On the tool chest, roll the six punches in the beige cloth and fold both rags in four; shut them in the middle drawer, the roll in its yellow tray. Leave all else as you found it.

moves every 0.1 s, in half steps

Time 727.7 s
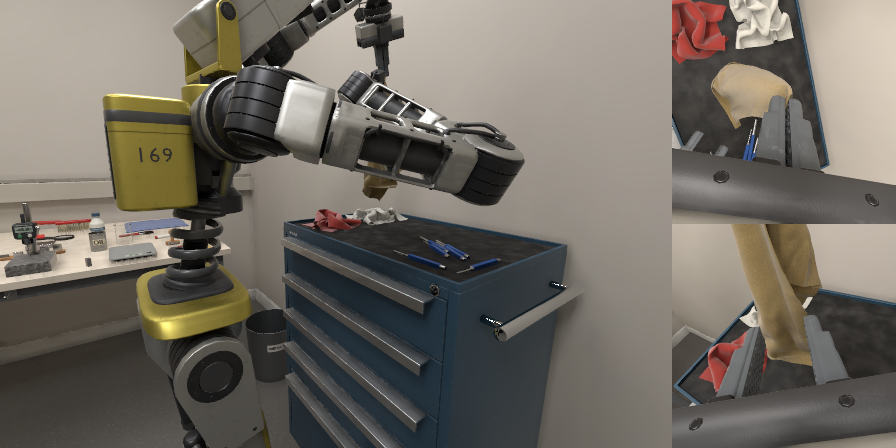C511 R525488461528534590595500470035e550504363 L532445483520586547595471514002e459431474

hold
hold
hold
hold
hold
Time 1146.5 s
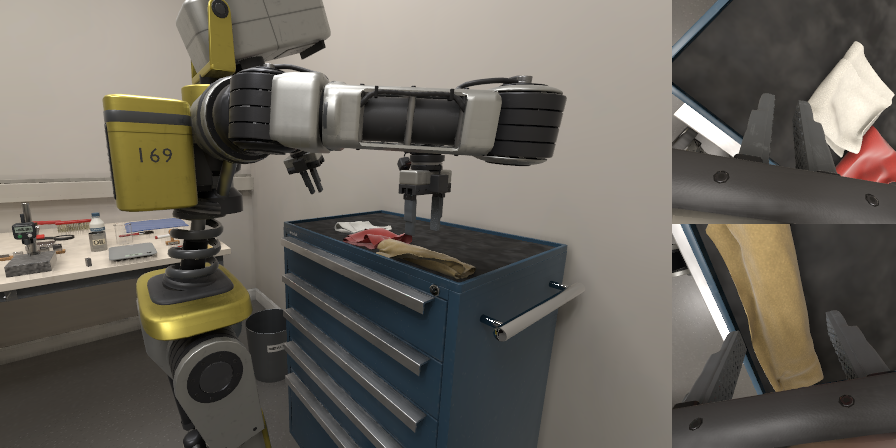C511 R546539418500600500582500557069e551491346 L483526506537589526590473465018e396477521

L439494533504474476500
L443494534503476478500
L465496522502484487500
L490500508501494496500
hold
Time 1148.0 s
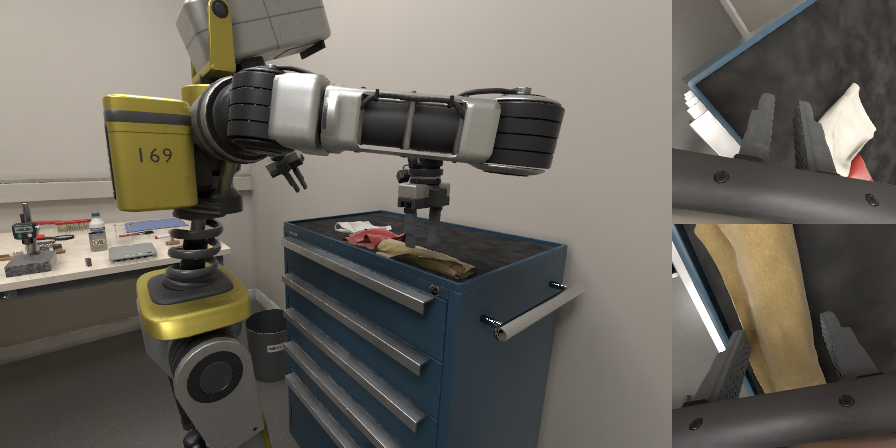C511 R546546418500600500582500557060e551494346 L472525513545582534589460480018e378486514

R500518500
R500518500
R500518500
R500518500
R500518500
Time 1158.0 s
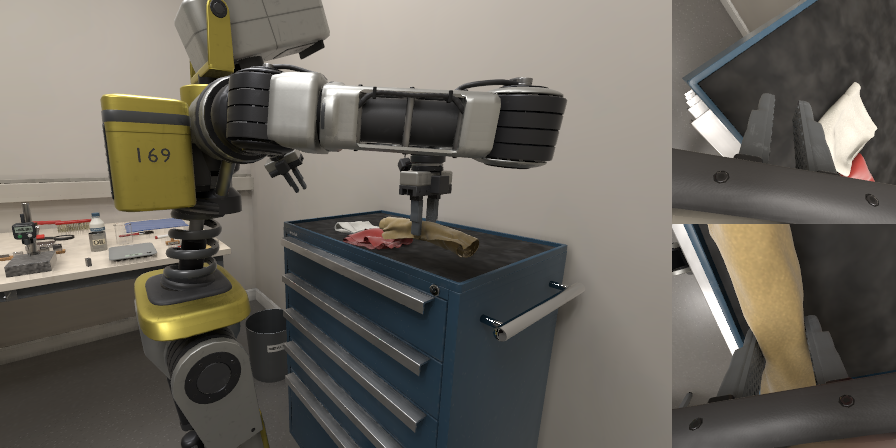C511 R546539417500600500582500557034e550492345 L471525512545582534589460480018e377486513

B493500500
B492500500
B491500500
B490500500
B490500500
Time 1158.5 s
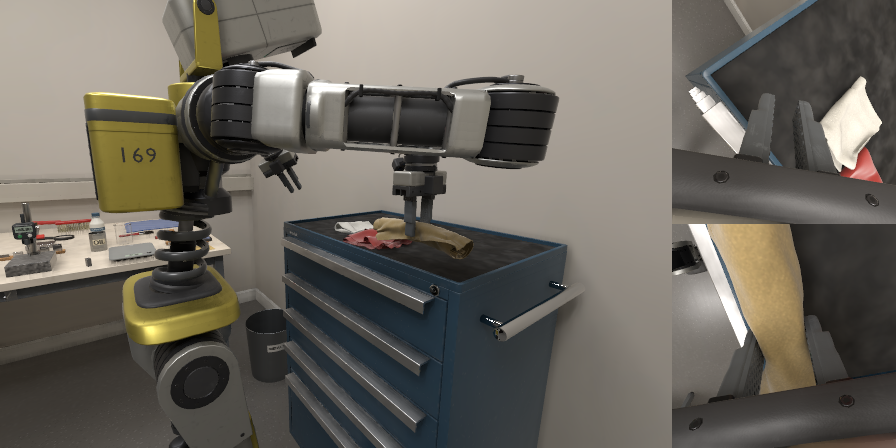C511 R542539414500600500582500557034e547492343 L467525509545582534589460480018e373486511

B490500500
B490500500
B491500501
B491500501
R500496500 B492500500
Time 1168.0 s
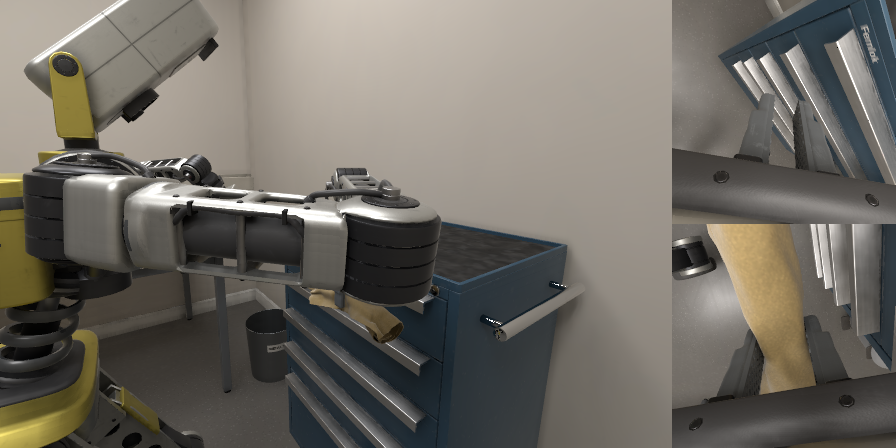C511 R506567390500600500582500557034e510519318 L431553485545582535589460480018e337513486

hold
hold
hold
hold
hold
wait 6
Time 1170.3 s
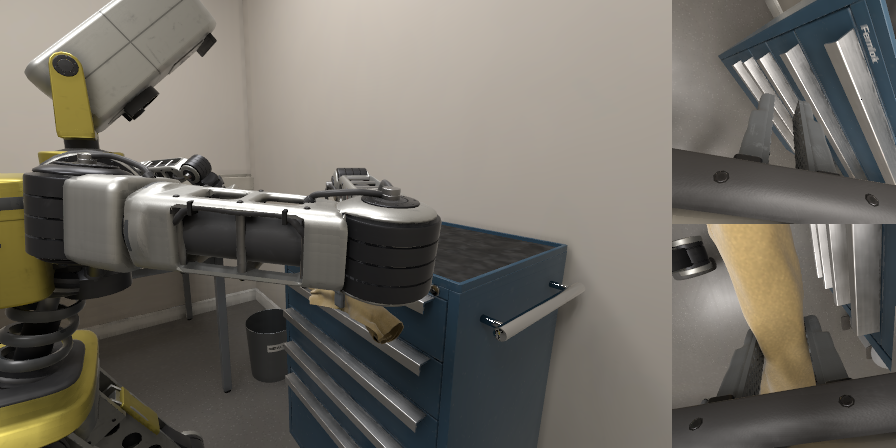C511 R506567390500600500582500557034e510519318 L431553485545582535589460480018e337513486

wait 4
Le500500500
Le500500500
Le500500500
Le500500500
Le508554503
Le515588503
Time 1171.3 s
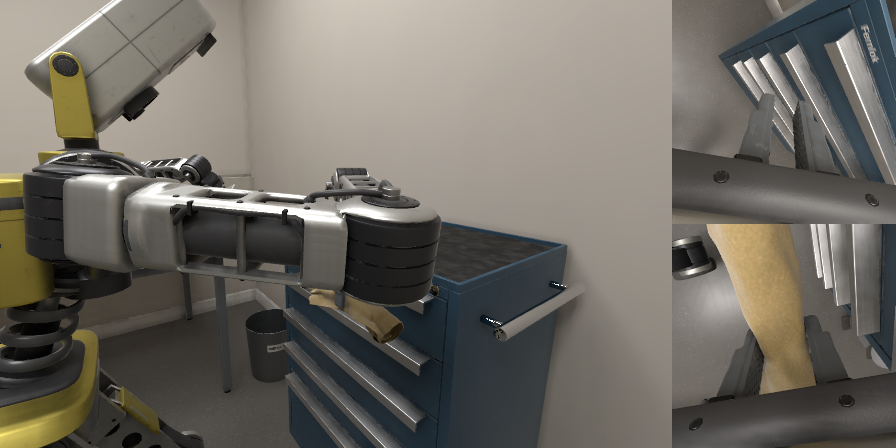C511 R506567390500600500582500557034e510519318 L431553485545582535589460480018e337513486

Le518594502
L503510499499500497537
L509544504497502493500
L513574509496502488500
L514586512496502485500
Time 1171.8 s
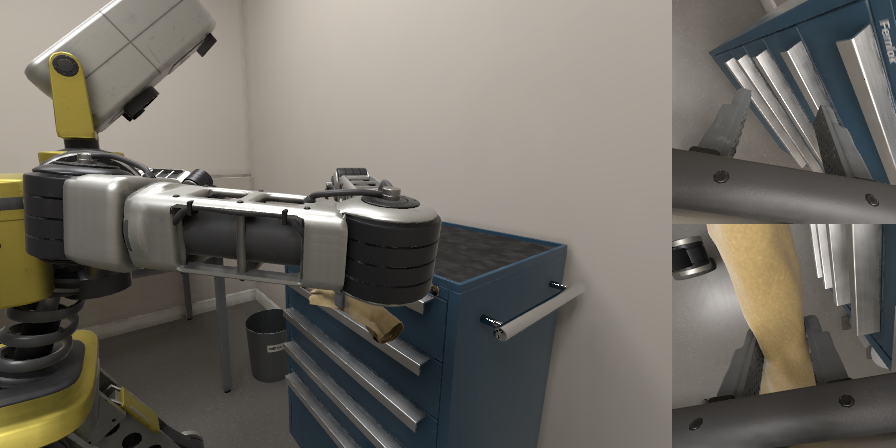C511 R506567390500600500582500557034e510519318 L433564486550580532586454480055e335515485

L512588511496502485500
L514588512495502487500
L517584507494502484500e513504509
L518576498493504475500e510510507
L518568491490506469500e506518502
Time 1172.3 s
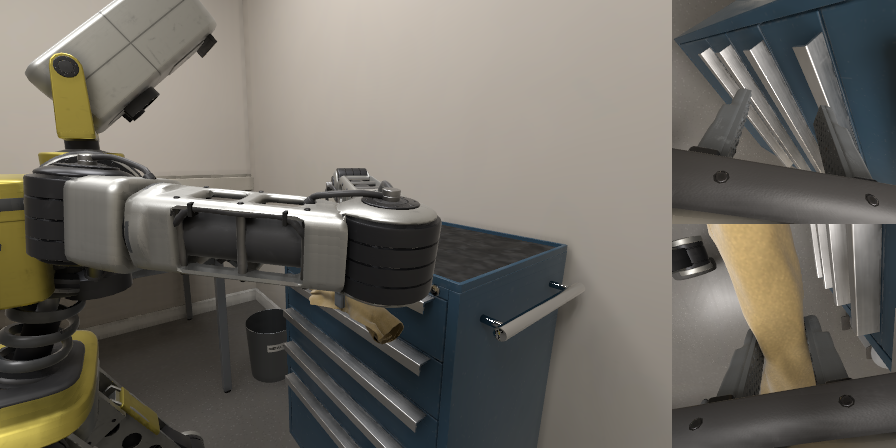C511 R506567390500600500582500557034e510519318 L437586488564572527576438481055e337517486

Re500496500 L518564488488506468500e503534499
L518562488488506468500e491572489
L518562488491504464500
L517566485494500459500
L521570480495498451500
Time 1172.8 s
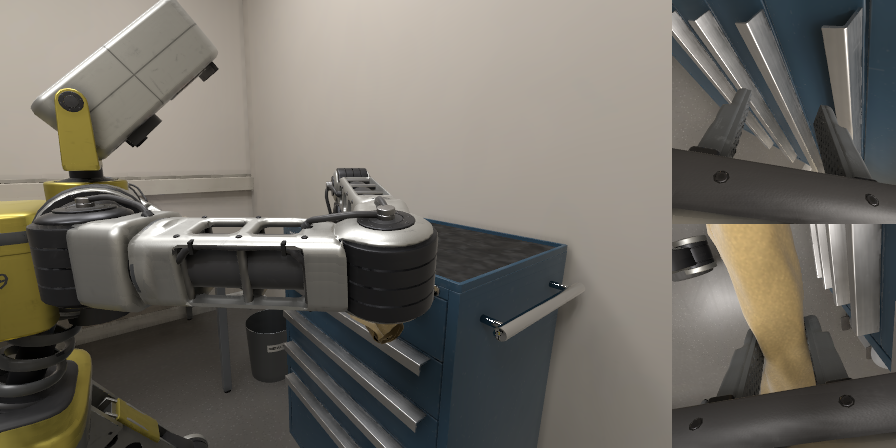C511 R506567390500600500582500557034e511523319 L442601486577563512564425484055e337529486

Re498466496 L522572479495496441500e439734303
L509582494488486433500e447694333
Re498486496 L478612531484470428500e453666353
L452644556480460430500e465646371
Re498506499 L447650580484450431500e487628392
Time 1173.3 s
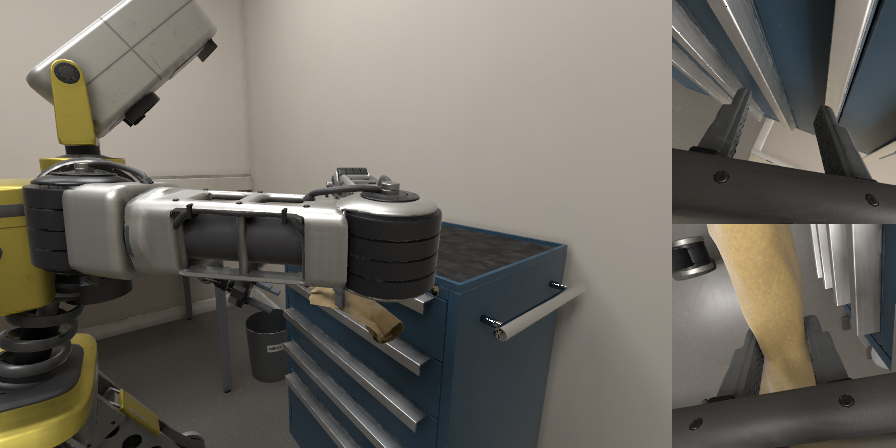C511 R506567390500600500582500557034e511518318 L454609474594534494534406491055e342548480

L454634570493454447500e522602423
L488588511493484464500
L519550484492502470500
L517540482493504475500
L510524490495504487500
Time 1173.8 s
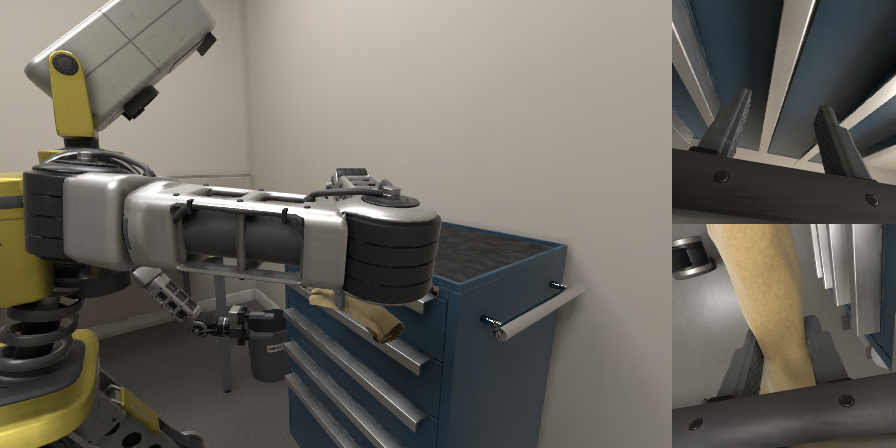C511 R506567390500600500582500557034e510519318 L452629477600503505503400500055e353569467

hold
hold
hold
hold
hold
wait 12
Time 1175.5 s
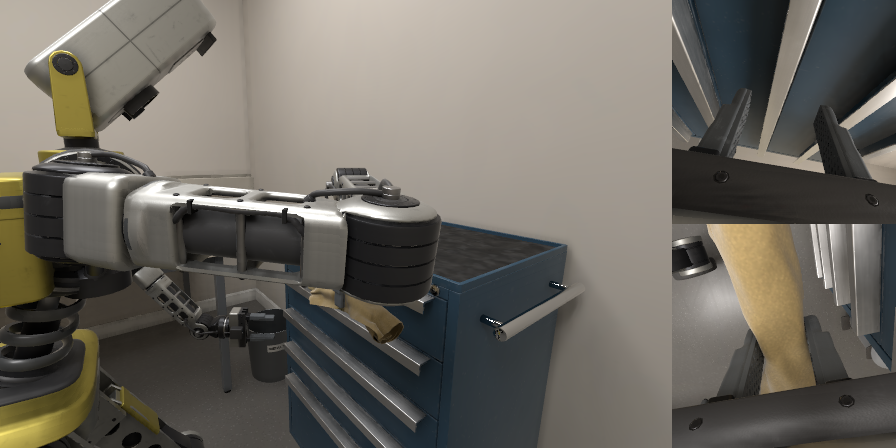C511 R506567390500600500582500557034e510519318 L452629477600503504503400501055e354570466

hold
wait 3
L522500508
L546502515
L555504519
L551504518
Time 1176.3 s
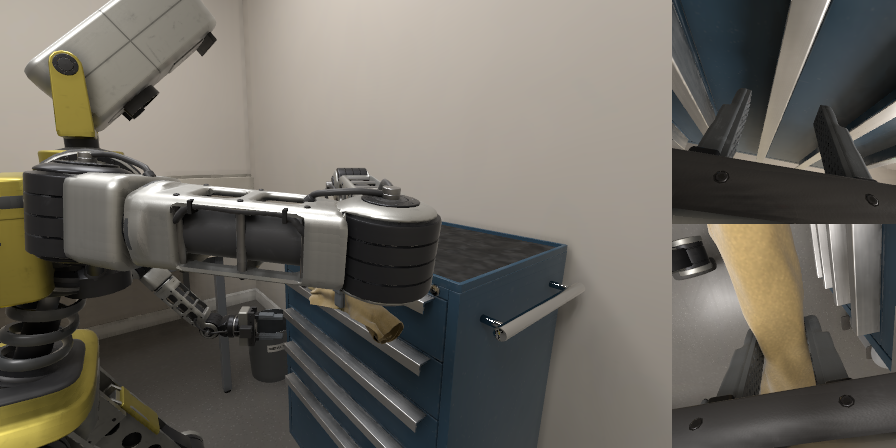C511 R506567390500600500582500557034e510519318 L460630480600503504503400501055e361572466

L540502516
L530500513
L525500513
L524500511
L524500511
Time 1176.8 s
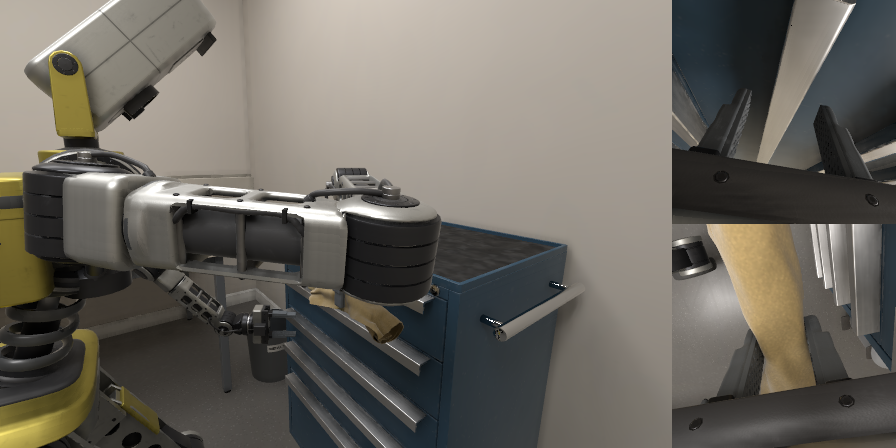C511 R506567390500600500582500557034e510519318 L469630483600503504503400501055e369573467

L522500510e527498506
L514500507
hold
hold
hold
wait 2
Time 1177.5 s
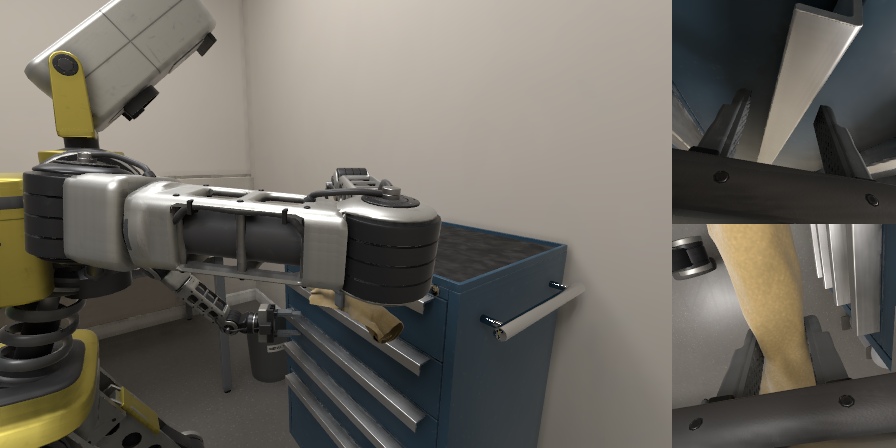C511 R506567390500600500582500557034e510519318 L472630485600503504503400501055e373573467

L500500500500500500493
hold
L500498500500500500493
hold
L499500502500500500493
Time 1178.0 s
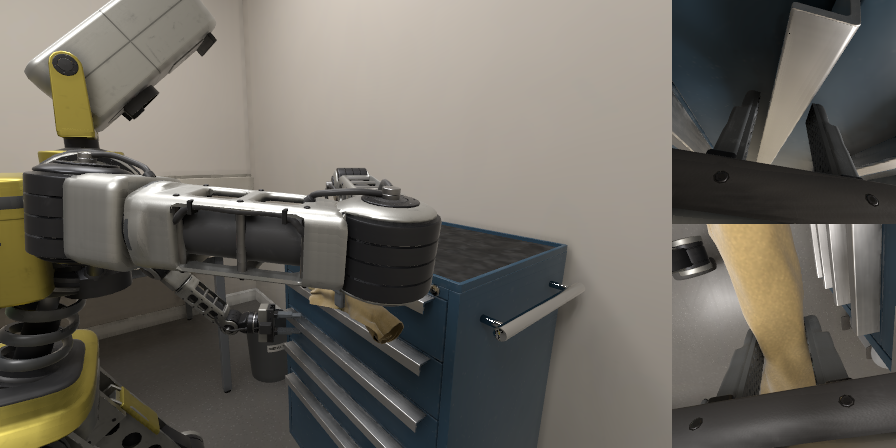C511 R506567390500600500582500557034e510519318 L472630485600503504503400501041e373572467

hold
L500500500500500500493
hold
L498500499501500498493
L498500499
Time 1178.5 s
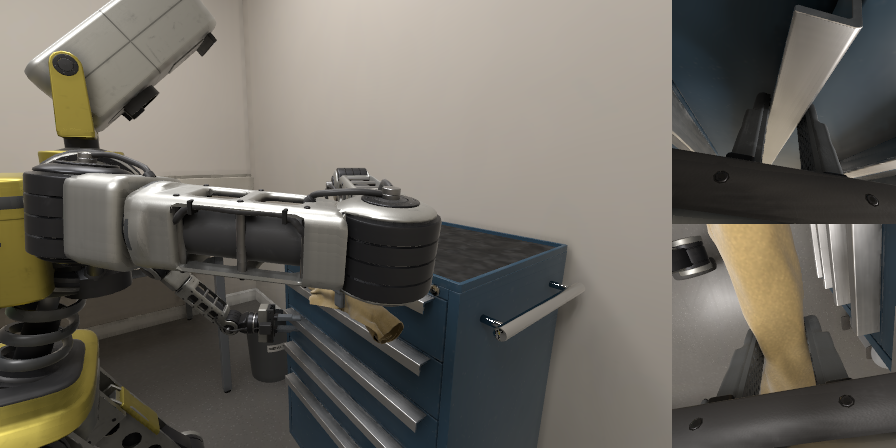C511 R506567390500600500582500557034e510519318 L472630485600503504503400501024e373573467

hold
hold
L500500500501500503493
L500500500501500503504
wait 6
L495500497
L490500493
L485500490
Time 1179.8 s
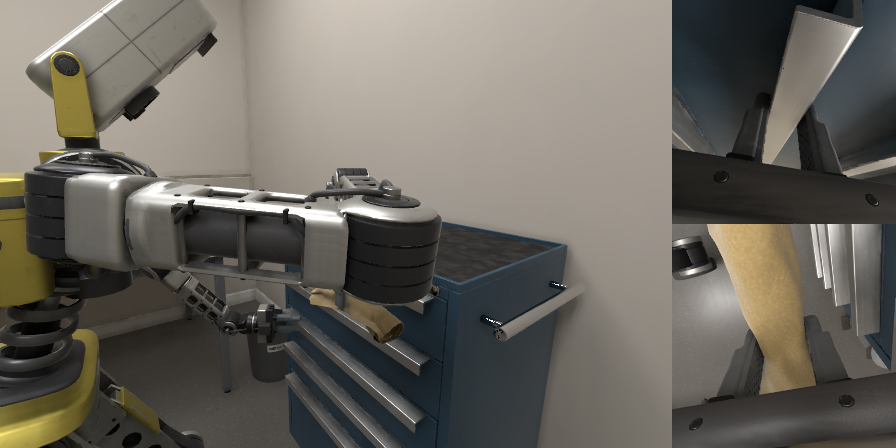C511 R506567390500600500582500557034e510519318 L471630485600502504502400500024e373573467

L484500489
L482500488
L482500488
L484500489
L485500490
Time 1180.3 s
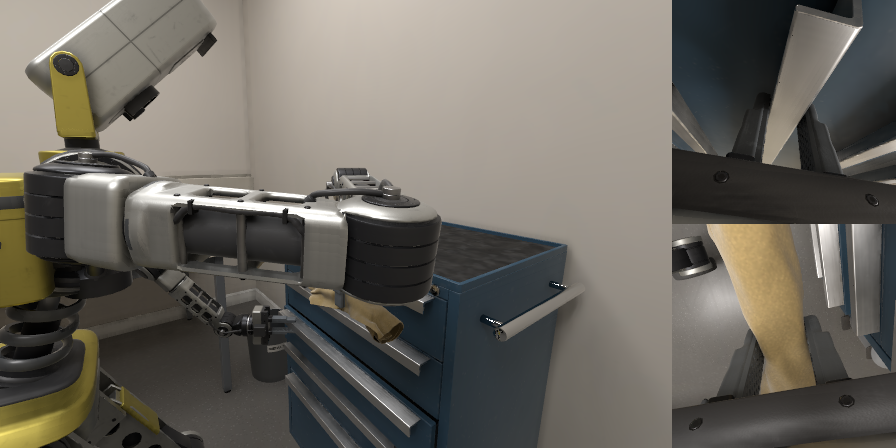C511 R506567390500600500582500557034e510519318 L468630482600502504502400500024e369573467

L485500490
L485500490
hold
hold
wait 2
L492500494
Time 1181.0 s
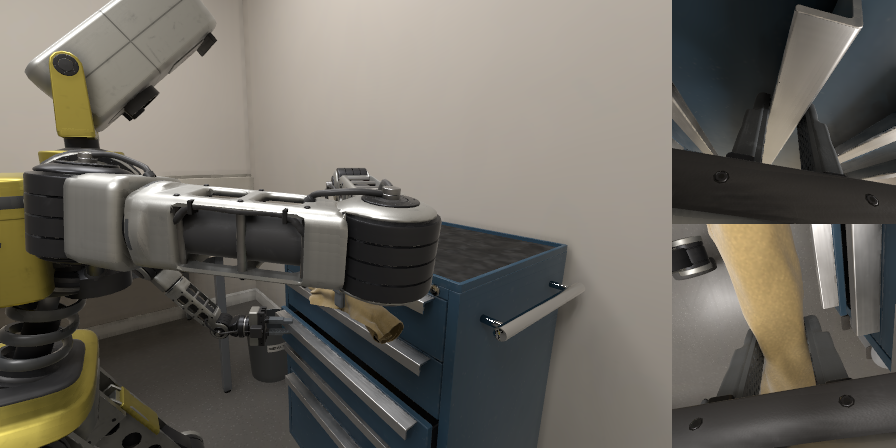C511 R506567390500600500582500557034e510519318 L466630481600502504502400500024e367572467

L485500490
L482500488
L480500486
L474500482
L467500477
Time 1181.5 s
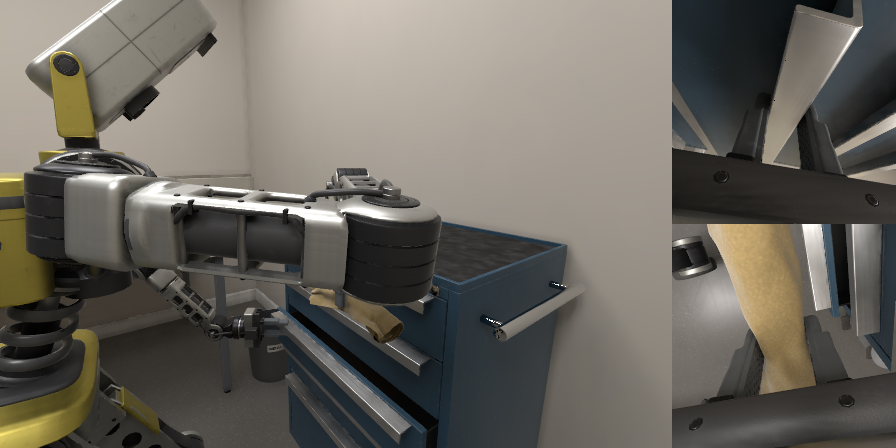C511 R506567390500600500582500557034e510519318 L462630478600503504503400500024e362572467

L462500474
L462500474
L462500474
L464500475
L462500474
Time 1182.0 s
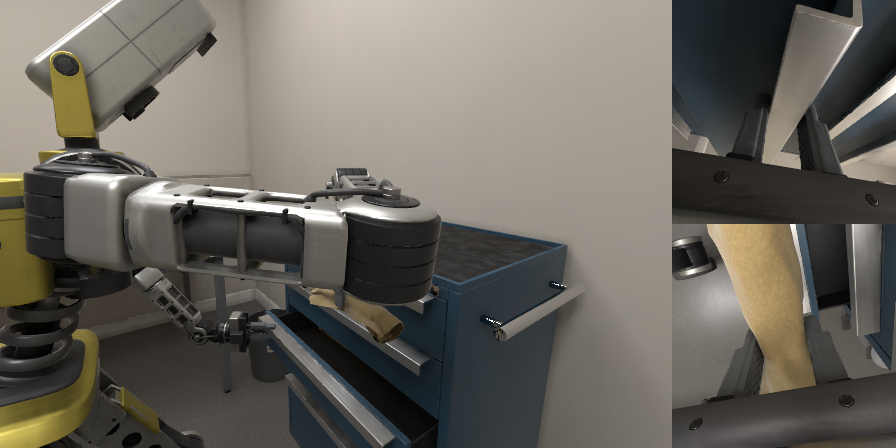C511 R506567390500600500582500557034e510519318 L453630472600503504503400500024e354571465

L462500474
L462500474
L464500475
L462500474
L462500474
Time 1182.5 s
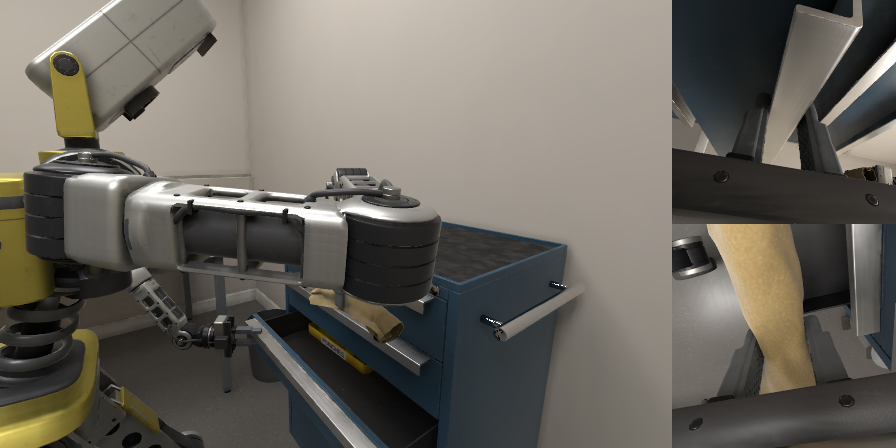C511 R506567390500600500582500557034e510519318 L444630465600503504503400500024e348569464

L462500474
L462500474
L462500474
L462500474
L462500474
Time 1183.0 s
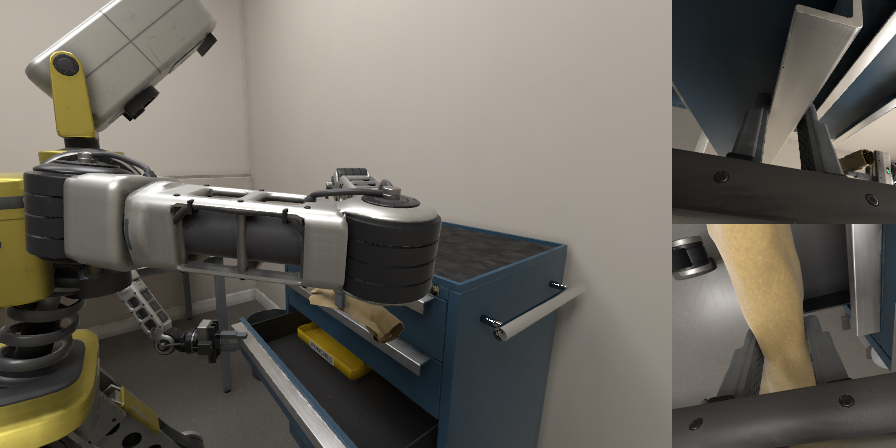C511 R506567390500600500582500557034e510519318 L435630459600503504503400500024e342567462

L464500475
L470500480
L477500487
L481500489
L482500490
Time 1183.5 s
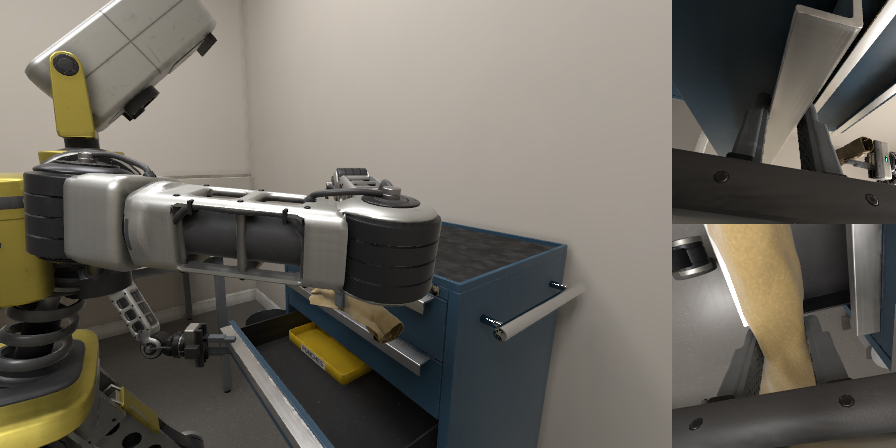C511 R506567390500600500582500557034e510519318 L428630454600503504503400501024e338566461

L486500493
hold
hold
hold
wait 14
L484500491
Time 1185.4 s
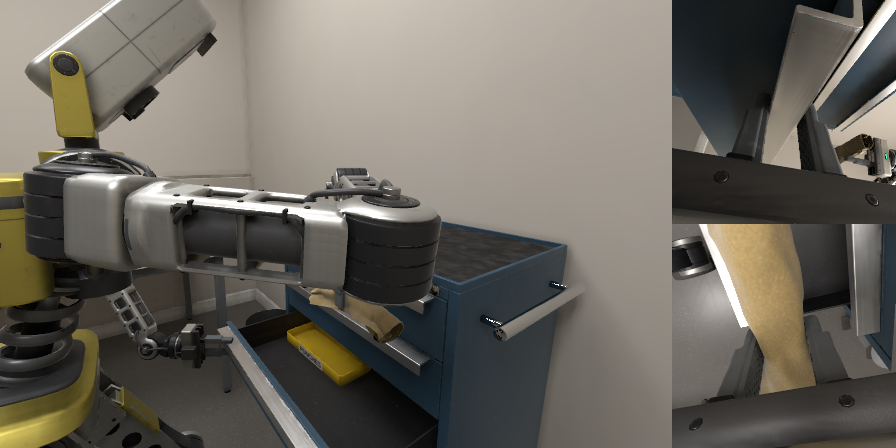C511 R506567390500600500582500557034e510519318 L427630453600503504503400501024e338566460

L472500484
L465500476
L465500476
L466500479
L466500479
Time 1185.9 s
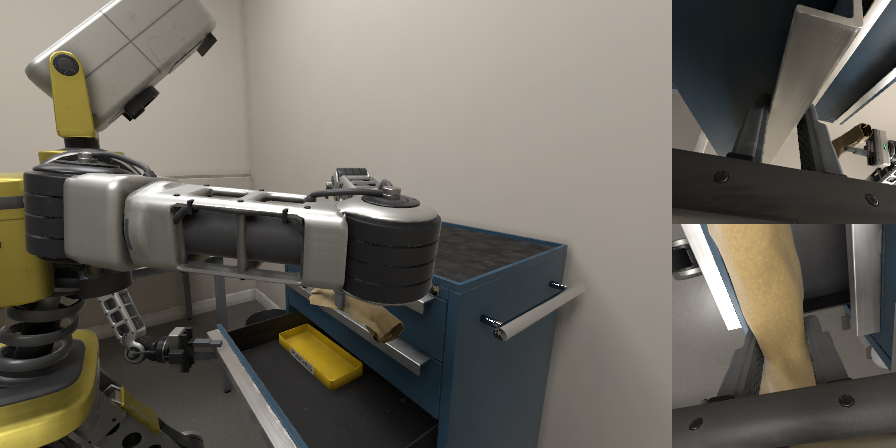C511 R506567390500600500582500557034e510519318 L420630448600502504502400500024e334564459

L466500479
L468500480
L474500485
L479500488
L482500490
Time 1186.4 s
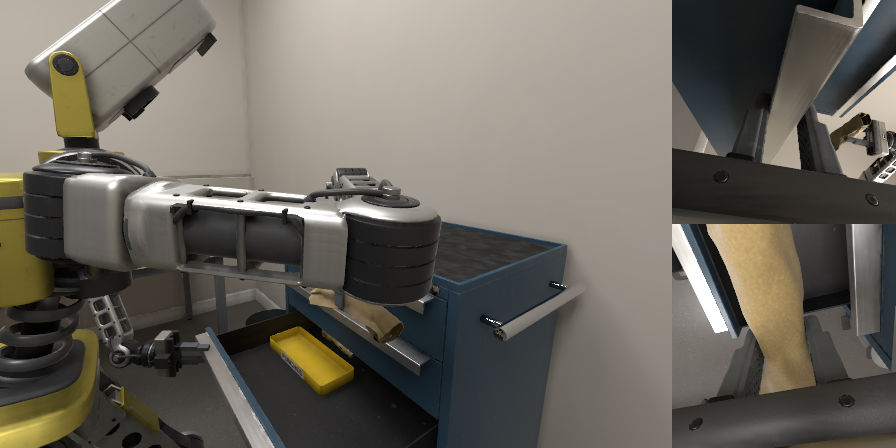C511 R506567390500600500582500557034e510519318 L414630444600502504502400501024e332563457

L482500490
L482500490
L482500490
hold
L492500497
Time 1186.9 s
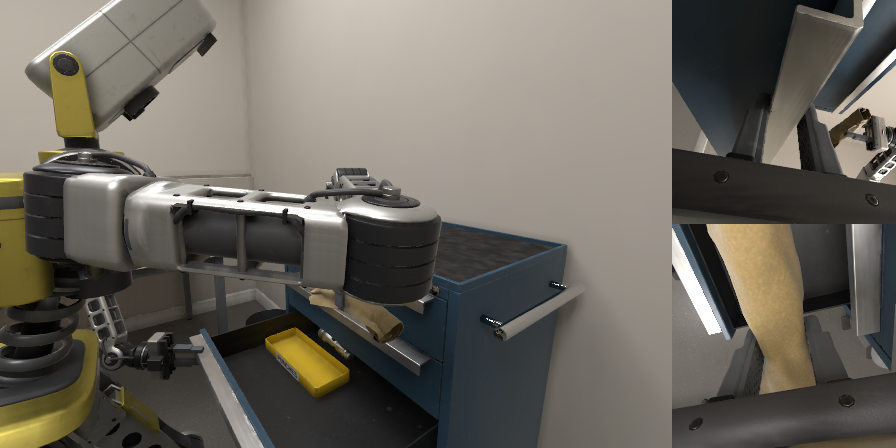C511 R506567390500600500582500557034e510519318 L411630442600502504502400501024e331563456

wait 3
L491500496
L487500494
L484500491
L484500491
L484500491
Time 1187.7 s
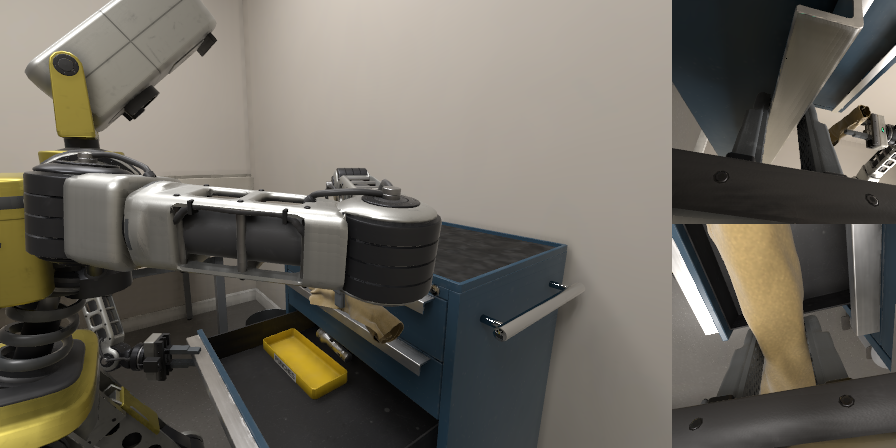C511 R506567390500600500582500557034e510519318 L409630440600502504502400501024e330563456

L486500493
L486500493
L486500493
hold
L492500497
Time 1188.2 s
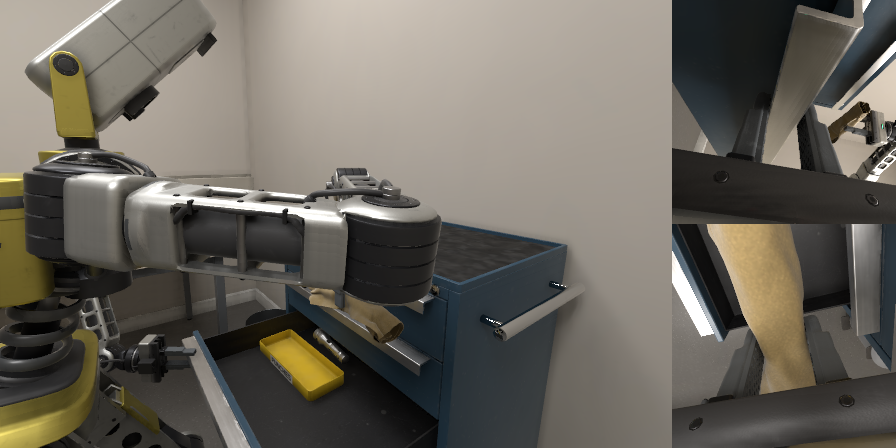C511 R506567390500600500582500557034e510519318 L407630439600502504502400501024e329563455

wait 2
R498498499
R500502500e500504500 Le494498505
R500510500e500512500 Le490500510
R500518500e500520500 Le488502514
R498524499e500528500 L494498498e487502515
